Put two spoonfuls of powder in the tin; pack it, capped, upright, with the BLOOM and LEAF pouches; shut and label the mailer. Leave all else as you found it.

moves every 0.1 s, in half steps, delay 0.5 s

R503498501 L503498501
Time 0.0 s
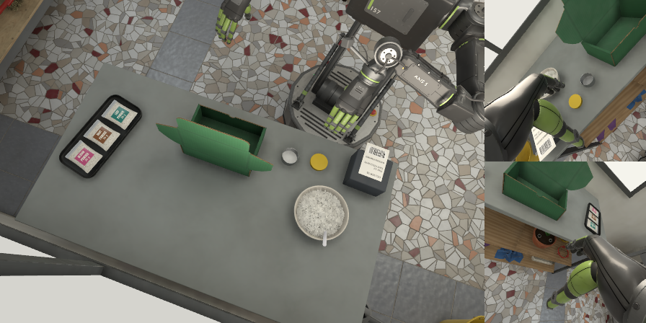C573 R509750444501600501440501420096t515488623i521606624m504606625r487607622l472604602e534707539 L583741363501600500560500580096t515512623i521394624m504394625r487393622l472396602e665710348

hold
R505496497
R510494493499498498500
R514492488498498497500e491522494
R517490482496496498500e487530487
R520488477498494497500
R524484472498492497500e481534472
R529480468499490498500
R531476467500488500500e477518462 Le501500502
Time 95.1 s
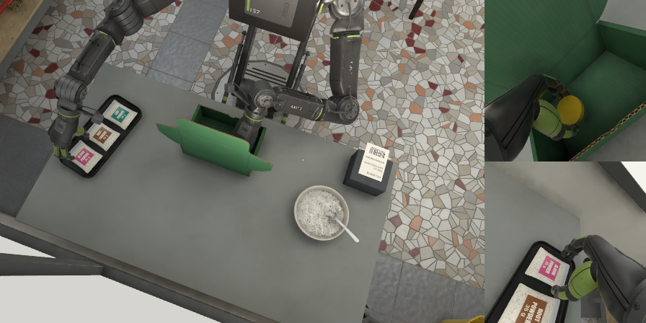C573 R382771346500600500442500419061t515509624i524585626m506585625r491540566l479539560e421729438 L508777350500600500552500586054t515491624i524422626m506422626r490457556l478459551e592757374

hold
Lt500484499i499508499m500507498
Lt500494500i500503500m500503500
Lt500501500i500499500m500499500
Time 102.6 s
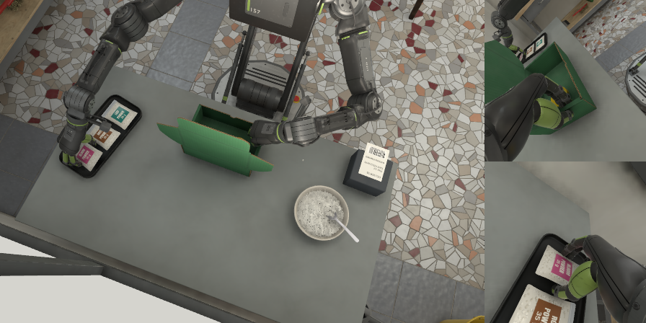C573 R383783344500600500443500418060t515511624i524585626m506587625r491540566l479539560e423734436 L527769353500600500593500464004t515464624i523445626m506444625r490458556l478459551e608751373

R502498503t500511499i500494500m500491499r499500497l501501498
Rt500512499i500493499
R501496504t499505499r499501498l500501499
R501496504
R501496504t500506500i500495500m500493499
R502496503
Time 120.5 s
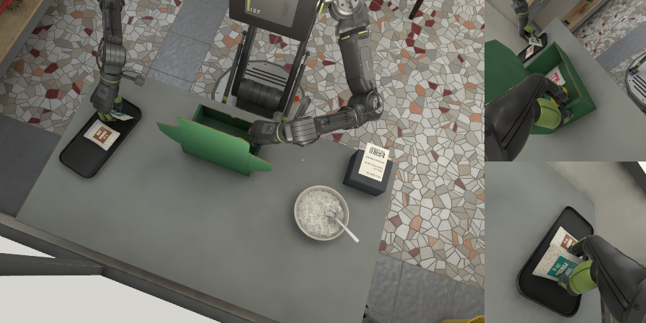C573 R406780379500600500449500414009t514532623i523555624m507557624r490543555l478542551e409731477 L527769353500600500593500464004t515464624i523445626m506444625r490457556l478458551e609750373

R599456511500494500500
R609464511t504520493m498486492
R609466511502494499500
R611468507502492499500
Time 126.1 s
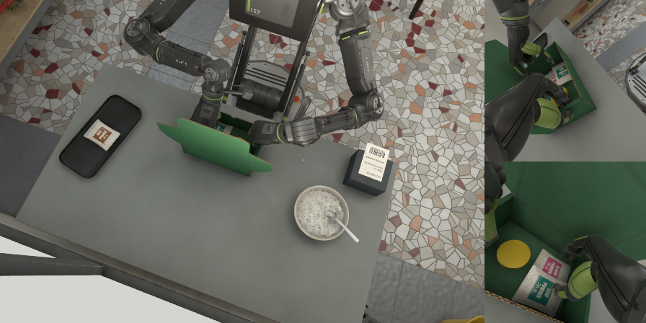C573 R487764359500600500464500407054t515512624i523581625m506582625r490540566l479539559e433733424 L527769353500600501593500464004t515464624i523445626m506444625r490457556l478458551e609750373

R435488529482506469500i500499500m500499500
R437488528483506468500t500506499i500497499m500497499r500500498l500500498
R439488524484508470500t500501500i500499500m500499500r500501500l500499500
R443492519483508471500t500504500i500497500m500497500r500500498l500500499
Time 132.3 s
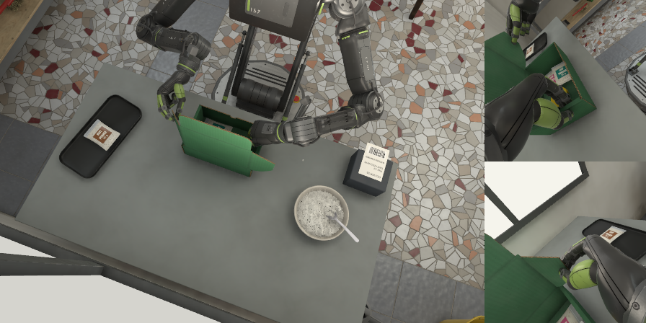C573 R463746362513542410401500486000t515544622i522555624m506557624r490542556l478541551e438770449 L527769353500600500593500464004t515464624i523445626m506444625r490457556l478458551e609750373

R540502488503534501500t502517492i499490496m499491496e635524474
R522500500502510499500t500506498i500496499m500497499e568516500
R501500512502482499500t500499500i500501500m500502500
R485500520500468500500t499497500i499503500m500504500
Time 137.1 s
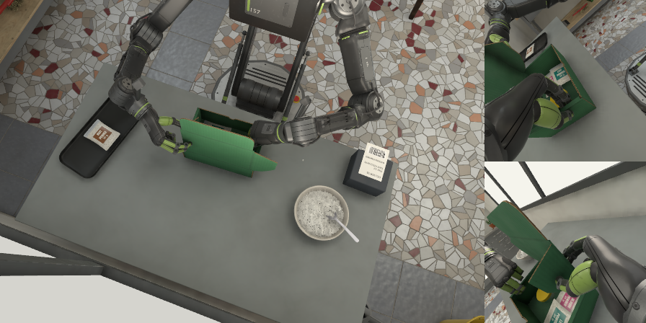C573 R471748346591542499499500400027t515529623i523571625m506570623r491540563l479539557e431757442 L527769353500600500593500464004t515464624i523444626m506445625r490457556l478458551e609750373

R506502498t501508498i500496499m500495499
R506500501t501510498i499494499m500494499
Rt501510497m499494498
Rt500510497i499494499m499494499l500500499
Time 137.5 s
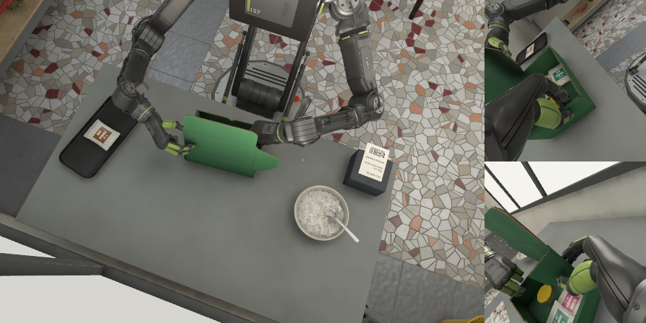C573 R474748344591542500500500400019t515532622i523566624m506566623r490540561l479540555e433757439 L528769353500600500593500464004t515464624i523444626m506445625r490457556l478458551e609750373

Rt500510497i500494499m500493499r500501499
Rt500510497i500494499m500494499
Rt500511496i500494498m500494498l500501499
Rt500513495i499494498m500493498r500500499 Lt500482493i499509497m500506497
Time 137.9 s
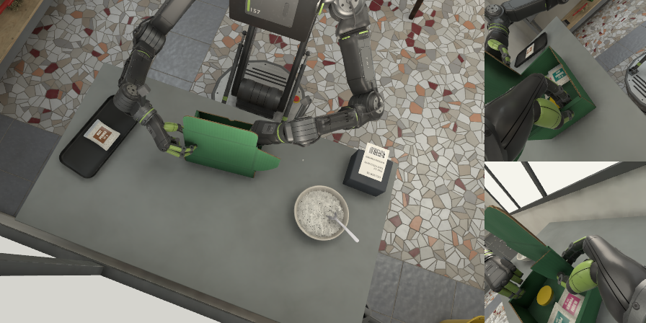C573 R475749343591542500500500400013t516535622i523563624m506563623r490541560l479540555e434757438 L528769353500600500593500465004t515464624i523444626m506445625r490457556l478458551e609750373

Rt500514494i499493498m500492497 Lt500494498i500503499m500502499
Rt500516494r500500499 Lt500501500i500499500m500499500
Rt500517493i499492498m499491497 Lt500503500i500497500m500497500
Rt500519492i499491497m499490496r500501499l501500499 Lt500504500i500495500m500495500
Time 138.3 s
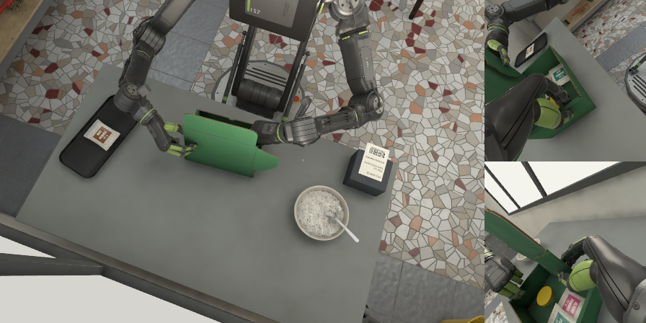C573 R475749343591542500500500400004t516540622i523559624m506559623r490542559l478540554e434757438 L528769353500600501593500464004t515464624i523444626m506445625r490457556l478458551e609750373

Rt500520492i499490497m499489496 Lt499511499i499487499m500488500r500502503l501502502
Rt501521490i499489496m500488495r500501499 Lt499511499i500489499r500501503l500501503
Rt501523490i498488496m500488495r500500499 Lt499506500i500493500r500502506l501502506
Rt500524488i498487495m499486494 Lt500501500l500501503
Rt500526488i497487495r499500499l500501499 Lt500498500l501502503
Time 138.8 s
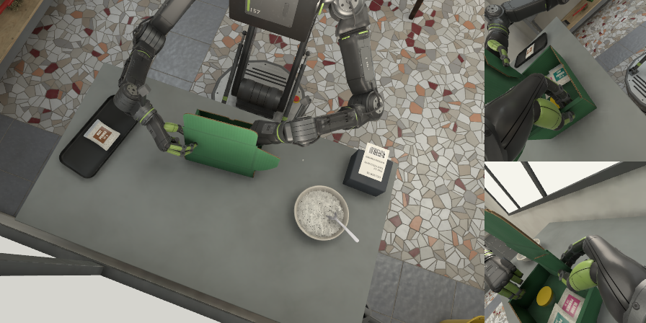C573 R475749343591542500500500400003t516540622i523558624m506558623r490542558l478541553e434757438 L527769353500600500593500464009t516468625i524442626m506443625r490457556l478458551e609750373

L501494502t500498500r500500502l501501503
L503470501r500500502
L503448501500498500500t500502500i500497499m500496500r500500502
L508450497506490506500r500500502
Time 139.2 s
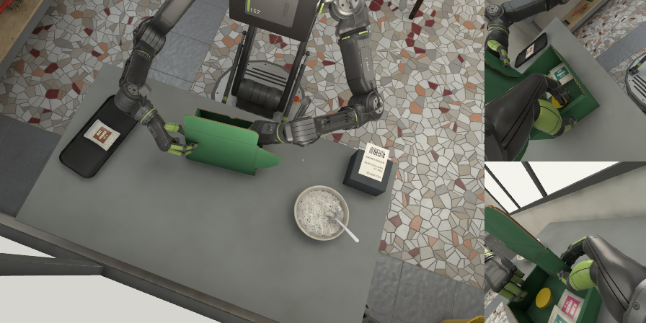C573 R475749343591542500500500400002t517540622i524557624m507558624r490543557l479541552e434757438 L527769353500600500593500464030t515477624i523431625m506432625r490459561l478460555e609750373

L512466497514480510500
L518476495519474511500i500499500
L520480494521472513500l500500501
L522480493521470513500
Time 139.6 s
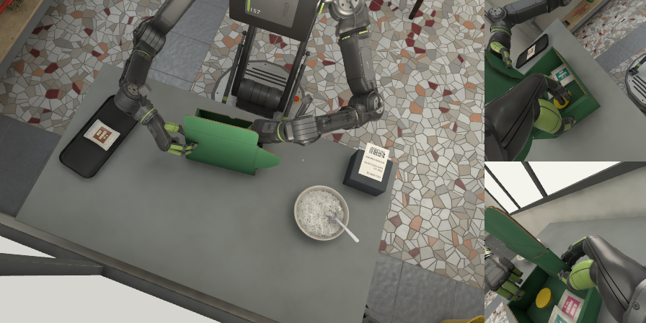C573 R475748343591542500500500400002t516540623i523557624m505557624r489543557l478542551e434757438 L528763353500600500594500465029t515475624i523431626m506432625r490459564l479461559e608748372

L520480494519470511500
Rt500525487m500486493r500501499 L519482492518470512500r500501501
L520482494519472514500
L520482494521472513500
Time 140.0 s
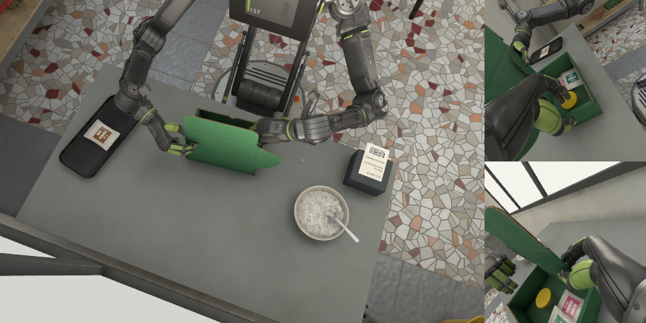C573 R475748343591542500500499400002t516541623i523557624m505557624r489543557l478542551e434757438 L530757352491599512598511482034t515477624i524429625m506428625r490459565l479461559e613748373

L517482493521472513500
L518484490519470511500
L517486489519470511500
L514488488519472514500
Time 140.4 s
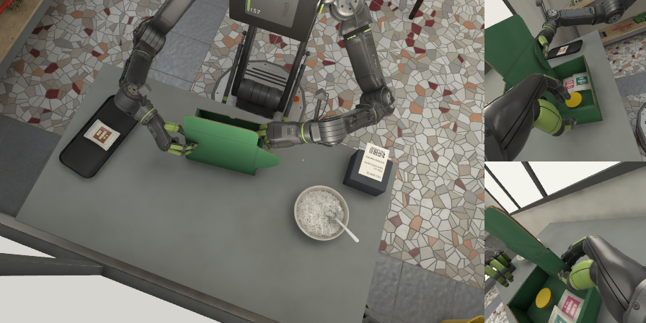C573 R475748343591542500500500400002t516540623i523557624m506557624r490543556l478542551e434757438 L534753350478595523598521506034t515477624i524429625m506428625r490460566l479461560e620750377

Rt499525488 L514488486519472514500
L513488484519472514500
L512490482519470511500
L511492481519470511500
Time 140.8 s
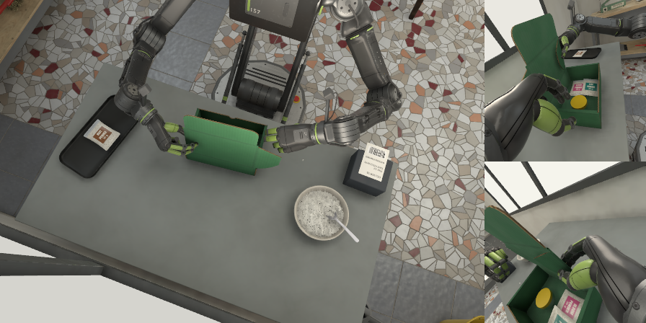C573 R475748343591542500500500400002t516540623i523557624m506558624r490543556l478542551e434757438 L537750348466589529592526528034t515477624i524429625m506428625r490460566l479461560e625751380

L512492478519472514500
L509496474519472514500
Rt498525487m499485492 L505496472519472511500
L504498471519470511500
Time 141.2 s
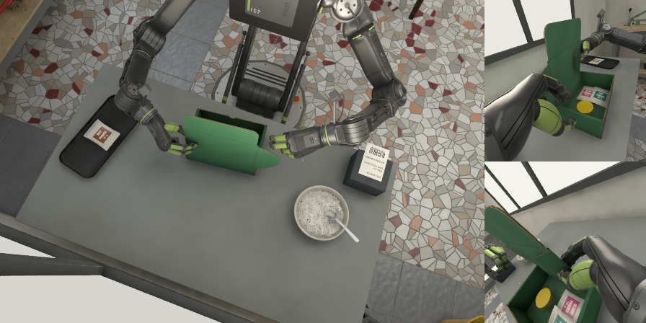C573 R475748343591542500500500400002t516540623i523557624m506557624r490543556l478542551e434757438 L539748345451581533581529551034t515477624i524429625m506428625r490460566l479461560e631753385

L505498468519470514500
L504500466519470514500
L503500464519472511500
L501500466519472511500m500499501
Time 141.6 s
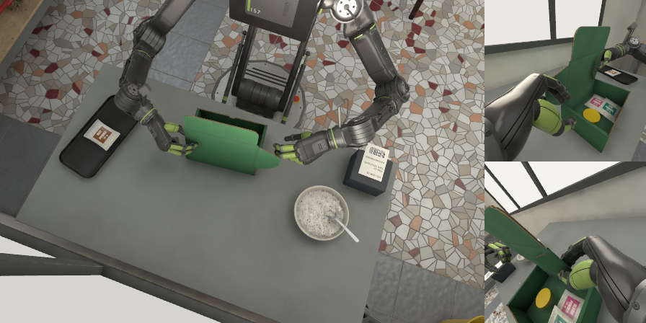C573 R475748343591542500500500400002t516540623i523557624m506557624r490543556l478542551e434757438 L541747339437571532566526571034t515477624i524429625m506428625r490460566l479461560e634754389

R499502503 L502500467519470514500
L500500468519470514500
L500500468519470511500i501498501e499500498
L500500468519472511500i501497501e498500497
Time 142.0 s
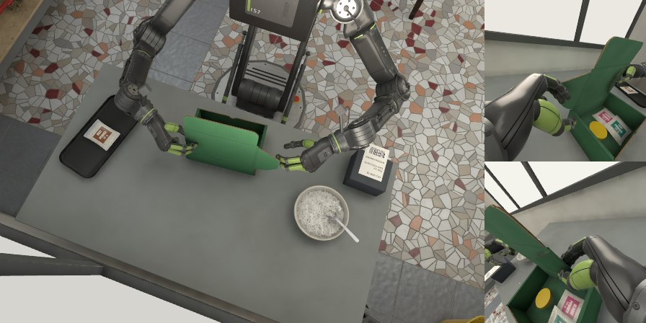C573 R475748343591542500500500400002t516540623i523557624m507557624r490543556l478542551e434757438 L541746332424560526546520587033t515477624i524429625m506429625r490460566l479461560e636755391

L502500470518474512500
L501500480512482507500i499500500
L501498494504492502500i500501500
L499496503
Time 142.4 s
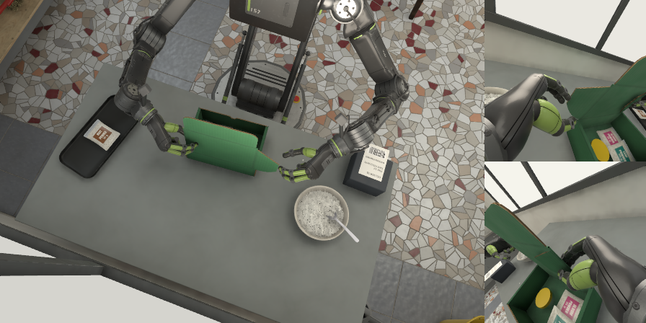C573 R475748343591542500500500400002t516540623i523557624m507557624r490543556l478542551e434757438 L541746324414549517525509596033t515477624i523430625m506428626r490460566l479461560e636756391

hold
hold
Rt497525487i499488495
hold
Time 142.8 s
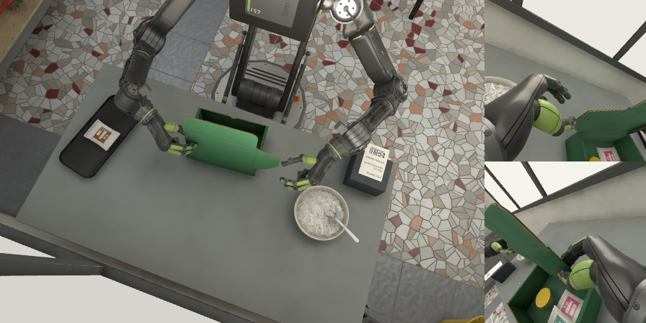C573 R475748343591542500500500400002t516540623i523557624m507557624r490543556l478542551e434757438 L541747318410542508509500600034t515477624i524428626m506428626r490460566l479461560e635757391

hold
hold
Ri497489496 L501498504i500502500m500502500
L508498519500494500500t500497500i499503500m500503499r500500499
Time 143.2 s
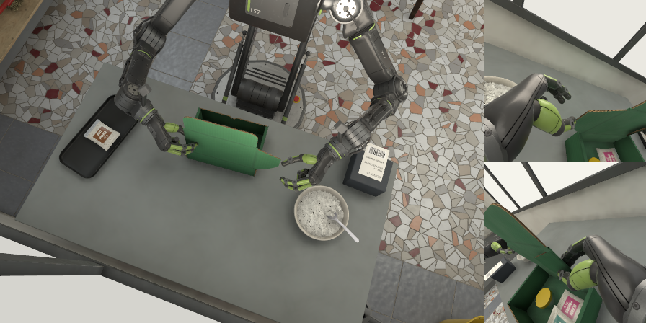C573 R475748343591542500500500400002t516540623i523557624m507557624r490543556l478542551e434757438 L541746318410542508508500600034t515477624i524429626m506428626r490460566l479461560e635757391

L511498534500488500500t501489498i499506499m500506498r500500498l500499498
L496498534t500491500i500506500m500505500r500499500l500499500
L477498523t500492501i500505500
L470498513500500500500t500500501i500504500m500503501r500500501l500500501
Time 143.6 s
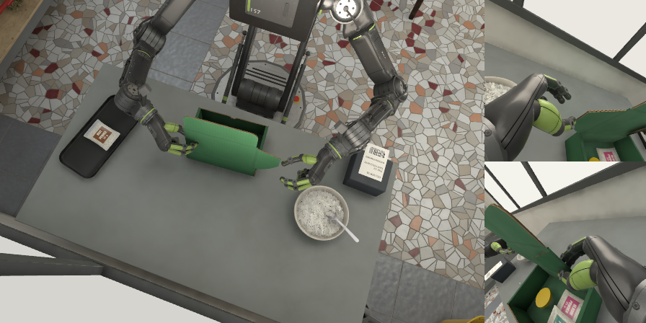C573 R475748343591542500500500400002t516540623i524557624m507557624r490543556l478542551e434757438 L541746318410542508508500600033t515477624i524429626m506429626r490460566l479461560e635757391

L472498509t500498500i500504500m500505500
L475498510t500494498i500504499m500504499r500500499l500500499
L480498509t502483494i499508497m500508496r500500497l500500497
L487498506t500496499i500502499m500502499r499500500l501500500
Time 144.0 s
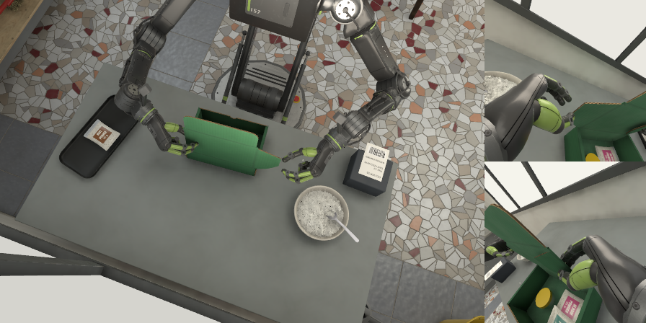C573 R476748343591542500500500400002t516540623i524557625m507557624r490543556l478542551e434757438 L540747324409542503503500600018t515469624i524436625m506434625r490459566l479461559e637758394

Lt501490497i499505499m500506498r500500498l501500499
Lt502484493i499508497m499509496r500500497l500500498
Lt503480490i498511496m499511495r500500497l500500497
Lt503480490i498510496m499512495r500500497
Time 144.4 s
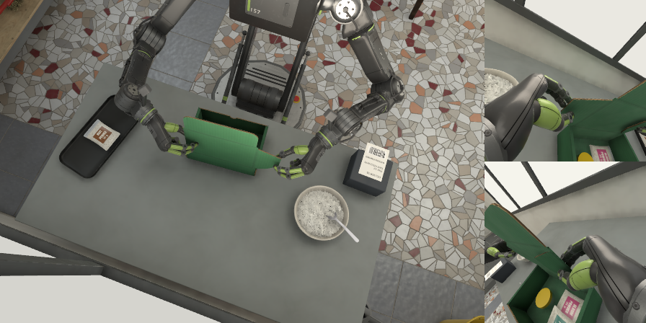C573 R475748343591542500500500400002t516540623i524557625m507557624r490543556l478542551e434757438 L536747325409542503503500600010t515465623i524440625m506439625r490460566l479461559e634760393

Lt503481491r500500497l501499498
Li498510496l501499498
Lt503480491i499511496m500513494r500500497l501499498
Lr500499497l500500498
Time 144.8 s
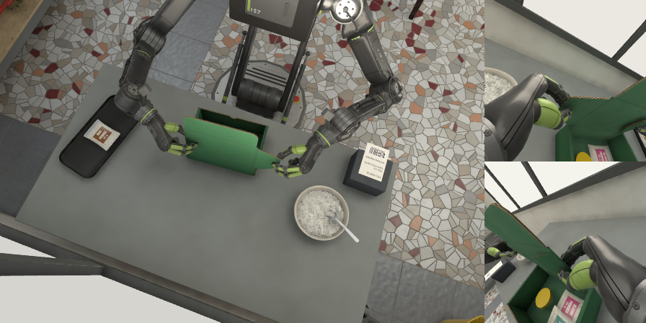C573 R475748343591542500500500400002t516540623i524557625m507557624r490543556l478542551e434757438 L535747326409542503503500600000t516457621i523445623m506442623r490460563l479461557e633761392

hold
Rt496525488 Lt504479490l500500498
hold
Lm499513494r499499499l500499499
L497496502
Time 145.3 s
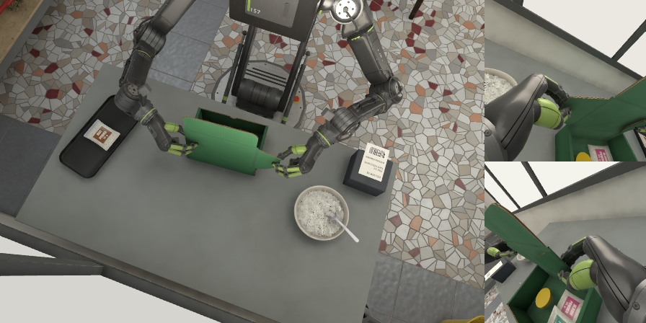C573 R475748343591542500500500400002t516540623i524557625m507557624r490543556l478542551e434757438 L535746326409542503503500600000t515457621i522446623m505443624r490460559l479460554e633761392

hold
Lr500499499l500499499
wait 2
L500498517500484500500
L500500532500468500500
L497498536500462500500
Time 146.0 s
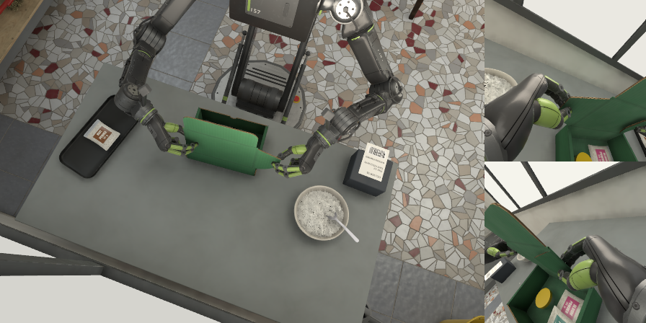C573 R475748343591542500500500400002t516540623i524557625m507557624r490543556l478542551e434757438 L535746325409542503503500600000t515457622i524446624m505443624r490458556l478458551e633761392

L496498534501462502500
L492500532501460502500
L490500531503460501500
L487500531503462501500m500514493r500499500
L482500531500462500500
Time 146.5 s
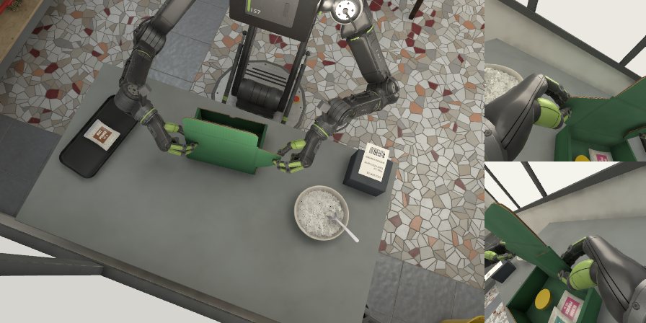C573 R475748343591542500500500400002t515540623i524557625m507557624r490543556l478542551e434757438 L535747329410543489488501599000t515457622i524446624m505443624r490457556l478458551e632764395

L478500532500462500500
L474500530501462502500i497512495m499515492e410522495
L470500527501462502500e408514492
L469498526500462500500
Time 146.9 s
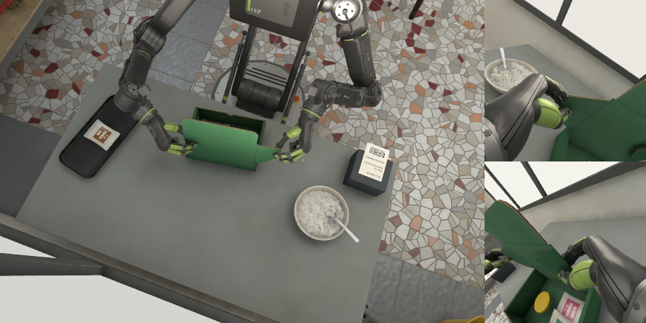C573 R475748343591542500500500400001t515540623i523557625m507557624r490543556l478542551e434757438 L535746334417542464461500592000t515457621i524446624m505443625r490457556l478458551e621774398

L469498526500462500500
L467498522501462502500
L462498519501462502500
L460498515502462499500t503479490m498512494
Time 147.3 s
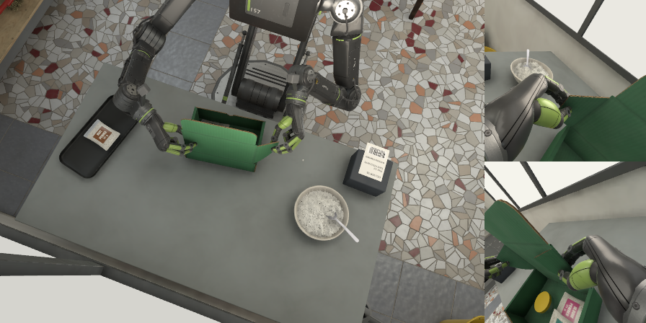C573 R474748343591542499499500400001t515540623i523557625m507557624r490543556l478542551e433757438 L532747339432542440434500575000t516457621i524445624m507443624r490457556l478458551e600781398

L457498512502462499500e398490520
L461498510500466500500t502483492i497510496m498508496e403494539
L481498511500492500500t500494498i499503499m500502499e462502523
L507498510500518500500t500500499i500499500m501498500e527508497
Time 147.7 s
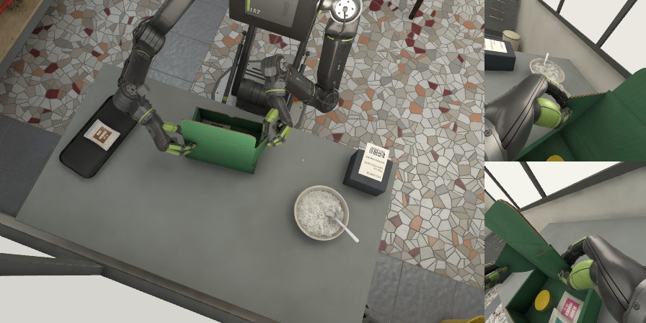C573 R474748343591542499499500400002t515540623i523557625m507557624r490543556l478542551e433757438 L527747343449542425417500556000t517457622i524445624m507445624r490457556l478458551e585782398

L525500505500532500500t500502499i501497500m501496500e561514490
L528498503500536500500t500499499i501500500m500499500e570516496
L530496502500538500500t500501500i500499500m500498500
L531498499500538500500t499509501i500492500m501491501r500501502l500501501
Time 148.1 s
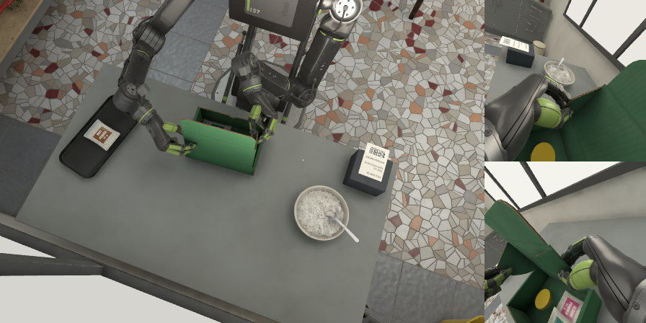C573 R474748343591542499499500400002t515540623i523557625m507557624r490543556l478542551e433757438 L520746345469542415406500534000t517459622i524445624m506446623r490457556l478458551e565780402

L533498499500538500500t498520502i500483500m500485501r500502504l500502504
L537498497498538501500t498517502i499481500m499486502r500504505l501503504e594504504
L538496496498538501500i499488500m499492501r500502506l501502505e602496504
L537498494500538500500t500504500i499498500m499496500r500500504e604488507
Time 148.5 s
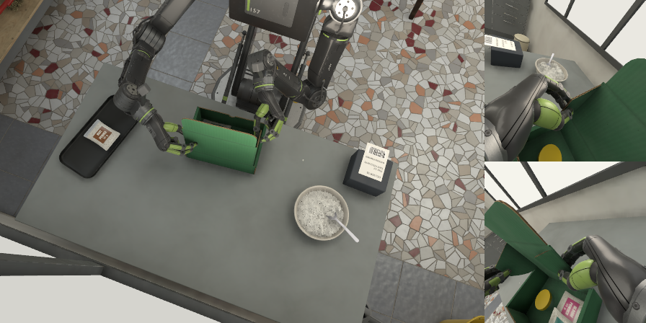C573 R475748343591542500500500400002t515540623i523557625m507557624r490543556l478542551e434757438 L524746346448543426418500558003t517460622i525442625m507443624r490457556l478458551e579783402

L540498488500538500500t500505500i500501500m500496500r500499503e610480510
L543500478500540500500t500506500i500499500m500495500r500500502l500500502
L546498471500540500500t500506500i500496500m500494500r500500502
L544498465500538500500r500500502l500500502
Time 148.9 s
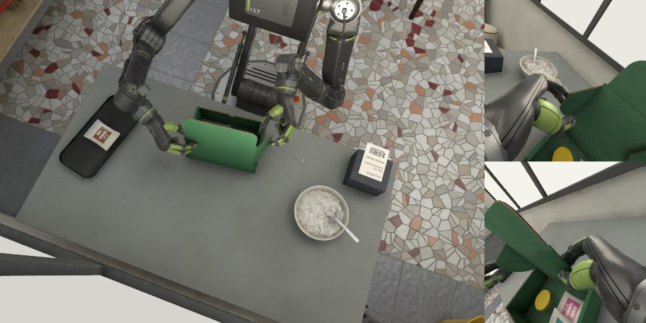C573 R475748343591542500500500400002t515540623i523557625m507557624r490543556l478542551e434757438 L530746346429542444438500578037t515478624i524423625m507428625r490460561l478461555e598784403

L537498455500538500500
L529498449500538500500
L513498448500538500500l501500501
L496498452498538501500
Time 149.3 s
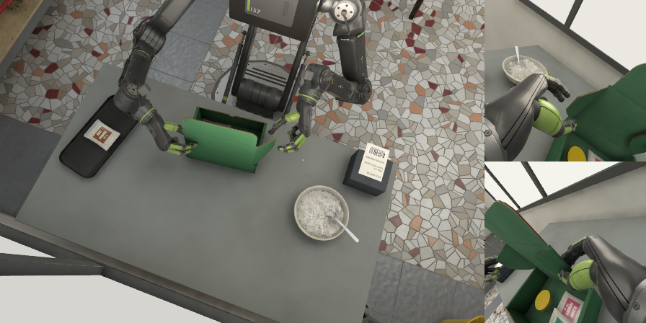C573 R475748343591542500500500400002t515540623i523557625m507557624r490543556l478542551e434757438 L537747343417543463460500591044t515483624i524423625m507424625r490460564l478461557e616780404

L475498459500538500500
L458500466500538500500
L445500469500538500500
L444500475500536500500
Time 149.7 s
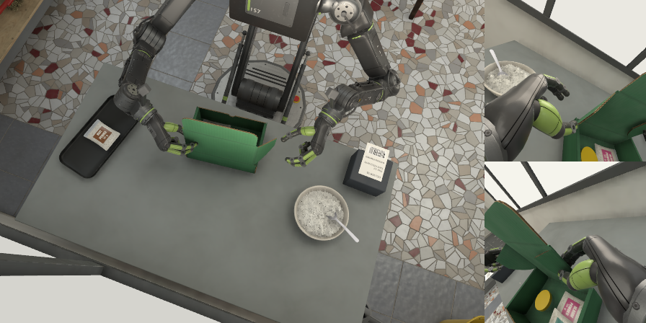C573 R475748343591542500500500400002t515540623i523557625m507557624r490543556l478542551e434757438 L544746333410543491490500600050t515485624i524420625m507420625r490459566l478461559e638765402

L464500486500522500500
L486500497500508500500
hold
hold
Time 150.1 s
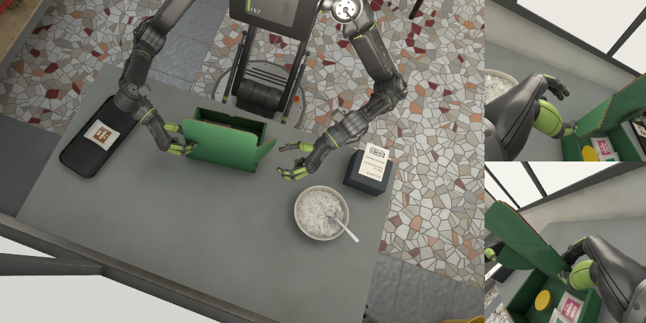C573 R475748343591542500500500400002t515540623i523557625m507557624r490543556l478542551e434757438 L538746326410542513515500599050t515486624i524420625m507420625r490459566l479461560e636759394

hold
L488498515500506500500
L476498528500510500500
L468498531500514500500
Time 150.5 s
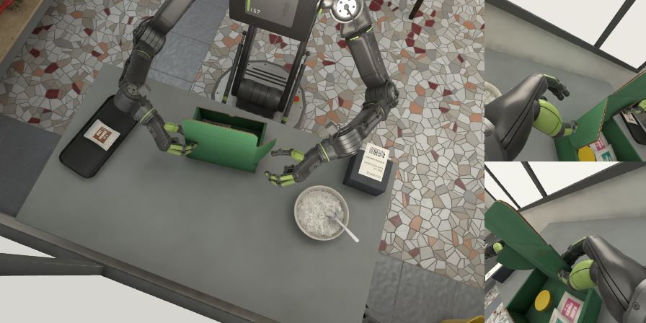C573 R475748343591542500500500400002t515540623i523557625m507557624r490543556l478542551e434757438 L532746324413542526528500596050t515486624i524420625m507420625r490459566l479461560e628759387

Rt495525487i499490496m498485492 L467500530500518500500
L465502526500520500500
L462504523500522500500t500496500i500505500m500505500
L463504517500520500500
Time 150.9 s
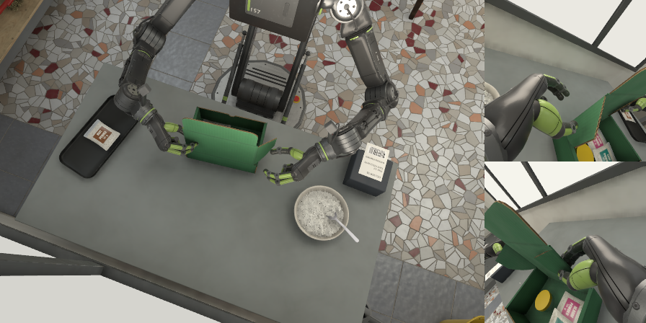C573 R475748343591542500500500400002t515540623i523557625m507557624r490543556l478542551e434757438 L530746326414542528531500595050t515486624i524420625m507420625r490459566l479461560e627759387

L467502512500518500500
L472502509500514500500t501492499i500503500m500502499l500500499
L477502508499510498500t501486498i499506500m500505499r500500497l500500498
L481502508499506498500t501493500i500502500m500502500l500500497
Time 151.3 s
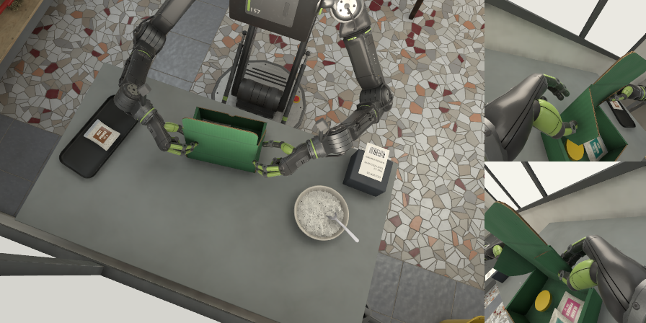C573 R475748343591542500500500400001t515540623i524557625m505556624r490543556l478542551e434757438 L524747332418542539543500590049t515485624i524420625m507420625r490459566l479461560e623760385

L482502505500504500500t500496500i500502500m500502500r500500497
L481502501t500497500i500502500m500502500l500499498
L480502499i500503500
L482502498t500496500m500503500l500499500
